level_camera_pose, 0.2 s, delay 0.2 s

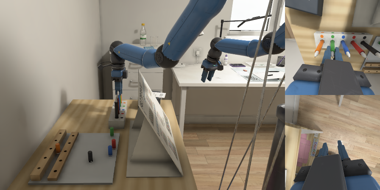R 378 407 1353, -10 95 30, 90 -5 43, 34. L -119 424 1164, 0 100 -1, -15 -1 -99, 15. Base. Camera 1345, 0 35 94, 100 -1 0
R594602588490595530590495543034 L470606541500600499485499401015 B500500500

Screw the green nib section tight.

L470606541500600499448499415030
